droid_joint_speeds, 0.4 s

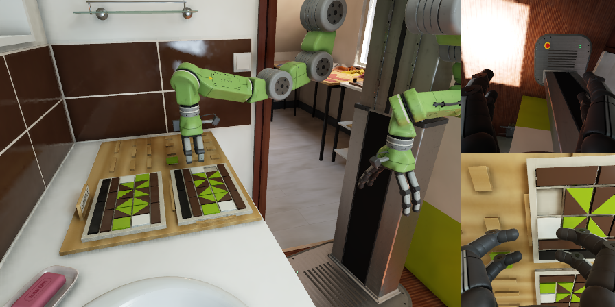R joints -3 7 55 43 132 132 55, 570 -167 56, 0 0 -100, 18 98 0, 48, tips 18 -32 130, 18 31 130, -18 32 131, -18 -32 131. L joints 2 -62 8 148 142 116 -131, 126 199 6, 0 0 -100, 0 -100 0, 126, tips 18 74 147, 18 -74 147, -18 -74 147, -18 74 147. Torso joints 729. Base. Camera 804 660 456, -37 -83 -41, -91 41 -2

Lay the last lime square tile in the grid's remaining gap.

[0.34, 0.58, -0.48, -0.38, 0.28, -0.45, -0.06, 0.62, 0.000, 0.000, 0.000, 0.000, 0.000, 0.000, 0.000, 0.000, 0.000, 0.000, 0.000, 0.000, 0.01, 0.00, -0.01, -0.01, 0.01, -0.02, 0.00, 0.00, 0.000, 0.000, 0.000, 0.000, 0.000, 0.000, 0.000, 0.000, 0.000, 0.000, 0.000, 0.000, 0.004, 0.000, 0.000, 0.000]
